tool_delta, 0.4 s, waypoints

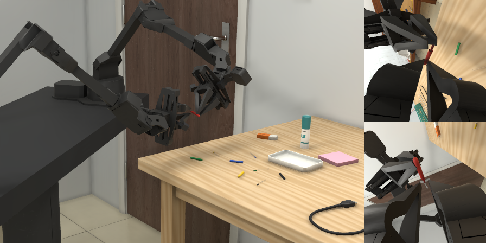R 16 420 1609, 53 5 84, -13 99 2, 13. L 54 417 1591, -33 57 -75, 51 78 36, 5. Camera 548, 0 27 96, 100 -1 0

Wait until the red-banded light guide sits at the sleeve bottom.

R492507493499500500500 L502501500499501501496
